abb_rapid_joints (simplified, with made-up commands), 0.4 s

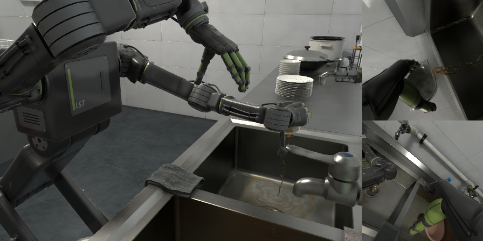R joints 116 9 -84 91 -101 94 -99, 475 49 1086, 0 0 -100, 100 0 0, 96, tips 15 -12 123, 21 106 124, 4 106 125, -13 107 122, -28 104 102. L joints 64 20 -56 53 -21 -106 16, 595 413 888, -47 81 -34, -85 -52 -6, 96, tips 17 7 123, 21 -115 119, 4 -114 122, -13 -111 120, -28 -105 101. Torso joints 330. Camera 702 -600 1248, -43 83 -35, 89 45 -1
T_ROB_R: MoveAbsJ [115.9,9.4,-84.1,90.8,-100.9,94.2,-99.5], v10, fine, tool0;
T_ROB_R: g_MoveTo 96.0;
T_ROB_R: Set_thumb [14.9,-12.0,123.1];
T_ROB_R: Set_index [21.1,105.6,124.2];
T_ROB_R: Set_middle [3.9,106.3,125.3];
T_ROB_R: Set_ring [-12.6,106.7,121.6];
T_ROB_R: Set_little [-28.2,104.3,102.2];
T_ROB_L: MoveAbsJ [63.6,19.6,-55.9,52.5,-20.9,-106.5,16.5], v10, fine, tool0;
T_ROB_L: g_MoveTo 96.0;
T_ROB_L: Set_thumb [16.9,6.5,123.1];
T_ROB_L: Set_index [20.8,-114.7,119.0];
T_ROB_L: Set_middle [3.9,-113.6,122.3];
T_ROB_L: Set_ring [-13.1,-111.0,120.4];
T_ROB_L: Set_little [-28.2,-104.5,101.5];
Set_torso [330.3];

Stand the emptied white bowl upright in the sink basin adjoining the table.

T_ROB_L: MoveAbsJ [66.2,12.2,-63.2,36.7,-25.8,-103.5,11.2], v200, fine, tool0;
T_ROB_L: g_MoveTo 91.1;
T_ROB_L: Set_thumb [10.5,-21.6,123.6];
T_ROB_L: Set_index [19.6,-86.8,126.0];
T_ROB_L: Set_middle [3.8,-94.2,125.4];
T_ROB_L: Set_ring [-9.6,-89.9,125.1];
